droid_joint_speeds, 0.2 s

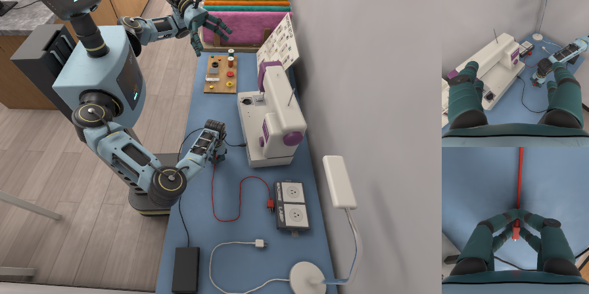R joints 70 43 -97 108 69 -75 -105, 406 -140 19, -1 0 -100, -99 10 1, 0, tips 19 -1 129, 19 8 130, -19 12 131, -19 -10 130. L joints 59 48 -19 138 -100 83 -66, 416 88 448, 57 -65 -50, -76 -65 -2, 112, tips 19 66 131, 19 -66 131, -19 -66 131, -19 66 131. Torso joints 670. Base. Camera 429 -621 867, 0 54 -84, 100 -3 -2

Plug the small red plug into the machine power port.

[0.06, 0.20, 0.15, 0.29, -0.14, -0.01, 0.66, 1.00, 0.000, 0.000, 0.000, 0.000, 0.000, 0.000, 0.000, 0.000, 0.000, 0.000, 0.000, 0.000, 0.00, 0.00, 0.00, 0.00, 0.00, 0.00, 0.00, 0.00, 0.000, 0.000, 0.000, 0.000, 0.000, 0.000, 0.000, 0.000, 0.000, 0.000, 0.000, 0.000, 0.000, 0.000, 0.000, 0.00]
